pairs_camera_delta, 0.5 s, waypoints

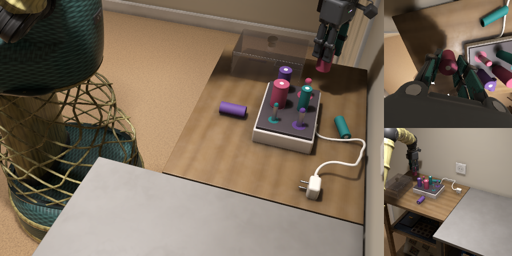R 350 -201 1065, -1 74 68, -71 47 -53, 34. Camera 700, 2 -74 -68

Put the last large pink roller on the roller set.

position x=-49 y=+16 z=-81 rotation rx=+0.2 ry=-7.6 rz=-6.8 grip=-5
